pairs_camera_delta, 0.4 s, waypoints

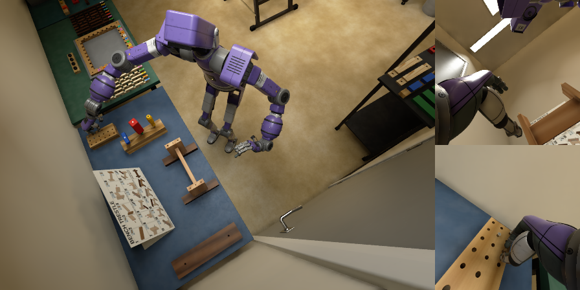R -758 -85 1426, 6 36 93, -86 49 -13, 6, tips 15 31 125, 16 61 125, 6 44 75, -10 40 66. L 104 41 1245, -85 50 -14, 8 41 91, 87, tips 15 4 124, 21 -98 125, 4 -98 125, -12 -98 122. Base. Camera 2111, -6 -36 -93

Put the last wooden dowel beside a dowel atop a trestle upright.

R: position x=+0 y=+0 z=+0 rotation rx=-0.4 ry=+0.2 rz=+0.0 grip=-6 thumb thumb_x=+0 thumb_y=+10 thumb_z=-2 index index_x=+1 index_y=-8 index_z=-1 middle middle_x=+0 middle_y=+0 middle_z=-1 ring ring_x=-1 ring_y=+0 ring_z=+0 | L: position x=+0 y=+0 z=-1 rotation rx=+0.2 ry=+0.0 rz=+0.0 grip=+1 thumb thumb_x=+0 thumb_y=+0 thumb_z=+0 index index_x=+0 index_y=-1 index_z=+0 middle middle_x=+0 middle_y=+0 middle_z=+0 ring ring_x=+0 ring_y=+0 ring_z=+0 | base forward=+1 left=+0 turn_left=+0.0
